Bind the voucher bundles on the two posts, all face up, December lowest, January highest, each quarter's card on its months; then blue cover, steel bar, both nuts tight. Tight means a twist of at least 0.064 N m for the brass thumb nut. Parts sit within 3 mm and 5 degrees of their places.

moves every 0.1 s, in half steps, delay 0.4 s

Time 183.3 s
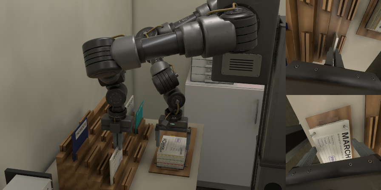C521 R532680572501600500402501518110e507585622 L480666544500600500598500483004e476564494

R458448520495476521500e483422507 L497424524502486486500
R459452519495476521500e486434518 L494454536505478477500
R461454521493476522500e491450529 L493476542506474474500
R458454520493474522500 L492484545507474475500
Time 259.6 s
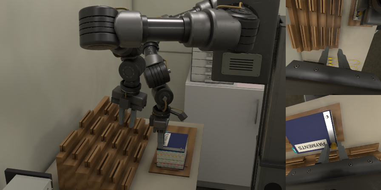C521 R520674562500600500484500401026e504574612 L489637533489599510593514466028e478540476

hold
hold
R500500500500526500500
R500500500500568500500
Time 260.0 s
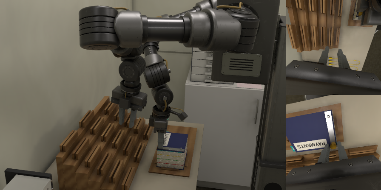C521 R520674562500600500489500401019e504574612 L489637533489599510593514466028e478540476

R500500500500600500500
R500500500500610500500
R501500502500610500500
R503500500500610500500e507520510
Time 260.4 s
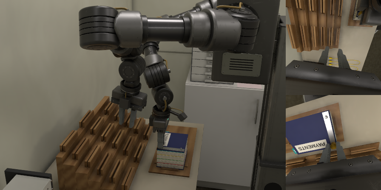C521 R520674562500600500476500403019e504574612 L489637533489599510593514466028e478540476

R503500500500612500500e505512507
R503500500500610500500e502508503
R503500500500612500500e501504502
R503500500500610500500e498498501
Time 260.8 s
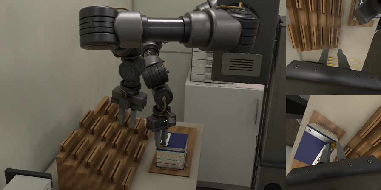C521 R520674562500600500413500450019e506581615 L489637533489599510593514466028e478540476

R503500500500612500500e498498501
R503500500500612500500e500500503
R503500500500610500500e501502502
R503500500500610500500e500500500
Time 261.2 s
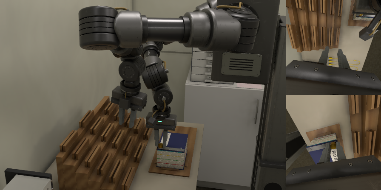C521 R520674562500600500405500530019e507582616 L489637533489599510593514466028e478540476

R503500500500610500500e499498498
R503500500500610500500e500500500
R503500500500612500500e500500500
R502500499500612500500e500500500
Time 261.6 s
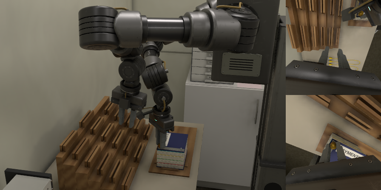C521 R520674562500600500448500586019e507582616 L489637533489599510593514466028e478540476

R502500499500610500500e500500500
R502500499500610500500e500500500
R502500499500610500500e500500500
R502500499500612500500e500500500
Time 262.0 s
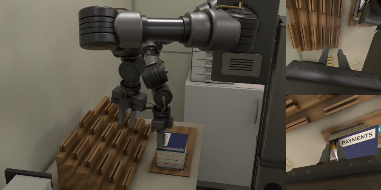C521 R520674562500600500537500593019e507582616 L489637533489599510593514466028e478540476

R502500499500612500500e500500497
R502500499500610500500e500500497
R502500499500610500500e500500500
R502500499500612500500e503506500
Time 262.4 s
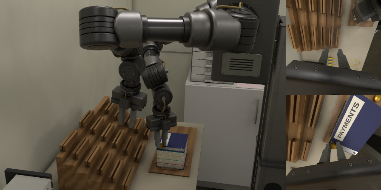C521 R520674562500600500593500536019e507582616 L489637533489599510593514466028e478540476

R502500499500612500500e502502499
R500500500500612500500
R500500500500586500500e504512502
R500500500500542500500
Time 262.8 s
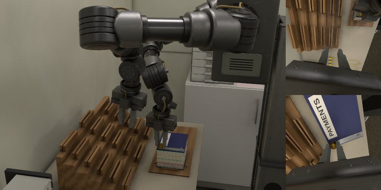C521 R520674562500600500590500457019e507582616 L489637533489599510593514466028e478540476

hold
hold
R500500500500500500510
R500500500500500500507
